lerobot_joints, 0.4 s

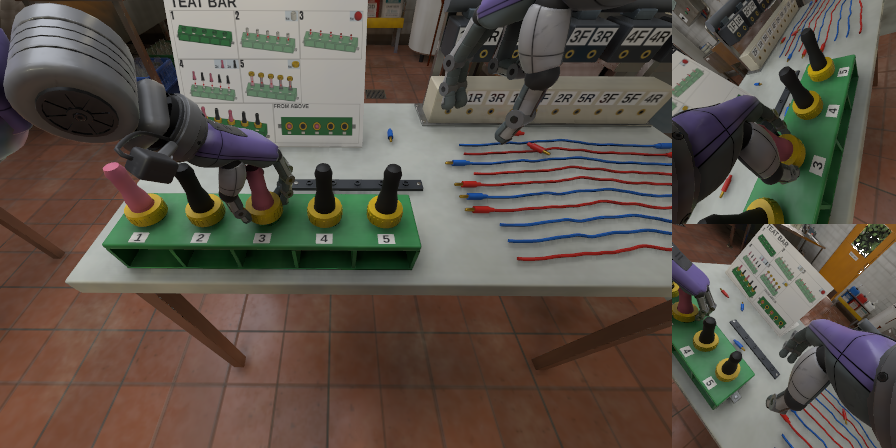R joints 117 50 -42 124 80 -102 44, 465 -151 1036, 0 0 -100, 93 37 0, 59, tips 15 10 124, 24 84 125, 6 84 125, -10 40 66. L joints 147 58 -109 128 81 -50 30, 466 106 896, 0 1 -100, -71 71 1, 44, tips 15 -17 124, 24 -76 125, 6 -77 125, -10 -43 55. Torso joints 295. Base. Head 0 50. Camera 197 0 1171, 64 0 -77, 0 -100 0
{"right_j1.pos": 116.5, "right_j2.pos": 50.2, "right_j3.pos": -42.5, "right_j4.pos": 124.4, "right_j5.pos": 80.3, "right_j6.pos": -102.2, "right_j7.pos": 43.7, "right_grip.pos": 62, "right_thumb_x.pos": 15.1, "right_thumb_y.pos": 9.7, "right_thumb_z.pos": 124.2, "right_index_x.pos": 24.1, "right_index_y.pos": 84.0, "right_index_z.pos": 124.9, "right_middle_x.pos": 6.5, "right_middle_y.pos": 83.9, "right_middle_z.pos": 125.2, "right_ring_x.pos": -9.9, "right_ring_y.pos": 40.1, "right_ring_z.pos": 65.9, "left_j1.pos": 146.9, "left_j2.pos": 57.9, "left_j3.pos": -109.2, "left_j4.pos": 128.0, "left_j5.pos": 81.4, "left_j6.pos": -50.0, "left_j7.pos": 30.1, "left_grip.pos": 46, "left_thumb_x.pos": 15.3, "left_thumb_y.pos": -17.5, "left_thumb_z.pos": 124.1, "left_index_x.pos": 24.1, "left_index_y.pos": -75.7, "left_index_z.pos": 125.4, "left_middle_x.pos": 6.4, "left_middle_y.pos": -76.9, "left_middle_z.pos": 125.2, "left_ring_x.pos": -9.9, "left_ring_y.pos": -42.8, "left_ring_z.pos": 55.4, "t1.pos": 294.7, "forward.pos": 0.0, "left.pos": 0.0, "turn_left.pos": 0.0, "pan.pos": 0.0, "tilt.pos": 50.1}

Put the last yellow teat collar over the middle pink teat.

{"right_j1.pos": 116.4, "right_j2.pos": 50.2, "right_j3.pos": -42.5, "right_j4.pos": 124.4, "right_j5.pos": 80.3, "right_j6.pos": -102.2, "right_j7.pos": 43.7, "right_grip.pos": 62, "right_thumb_x.pos": 15.2, "right_thumb_y.pos": 9.6, "right_thumb_z.pos": 124.2, "right_index_x.pos": 24.1, "right_index_y.pos": 84.1, "right_index_z.pos": 124.9, "right_middle_x.pos": 6.5, "right_middle_y.pos": 84.4, "right_middle_z.pos": 125.2, "right_ring_x.pos": -10.4, "right_ring_y.pos": 40.6, "right_ring_z.pos": 65.5, "left_j1.pos": 133.4, "left_j2.pos": 54.7, "left_j3.pos": -95.5, "left_j4.pos": 110.8, "left_j5.pos": 116.3, "left_j6.pos": -59.5, "left_j7.pos": -37.2, "left_grip.pos": 31, "left_thumb_x.pos": 15.4, "left_thumb_y.pos": -40.3, "left_thumb_z.pos": 119.2, "left_index_x.pos": 22.8, "left_index_y.pos": -63.6, "left_index_z.pos": 123.0, "left_middle_x.pos": 6.2, "left_middle_y.pos": -64.7, "left_middle_z.pos": 122.1, "left_ring_x.pos": -9.9, "left_ring_y.pos": -42.4, "left_ring_z.pos": 55.7, "t1.pos": 295.1, "forward.pos": -0.1, "left.pos": 0.0, "turn_left.pos": 0.0, "pan.pos": 0.0, "tilt.pos": 50.1}
